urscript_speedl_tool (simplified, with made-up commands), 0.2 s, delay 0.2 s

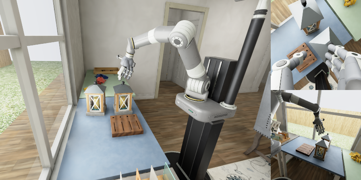R -84 302 1050, -26 95 15, 44 -2 90, 60, tips 0 -42 175, 30 48 178, 0 42 178, -30 48 178. Base. Camera 665, 2 36 93, 100 -6 0

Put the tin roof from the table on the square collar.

speedl(in_tool([-0.013, -0.046, -0.025, 0.07, -0.02, -0.05]), a=5)
rq_move(147)
set_thumb([0.000, 0.000, 0.000])
set_index([0.000, 0.000, 0.000])
set_middle([0.000, 0.000, 0.000])
set_ring([0.000, 0.000, 0.000])
set_base([0.000, 0.000, 0.00])
